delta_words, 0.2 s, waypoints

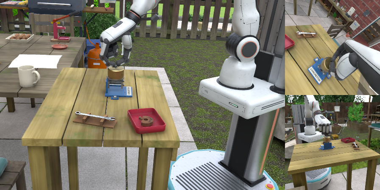R -88 366 1098, 1 100 0, -90 1 -44, 0, tips 24 54 154, 26 78 157, 9 62 94, -14 58 83, -31 58 75. Base. Camera 477, 2 40 91, 100 -6 0

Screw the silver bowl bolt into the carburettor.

R down 1 cw 9t501508497i501492496m500501497r499501498l500501499 B500500500
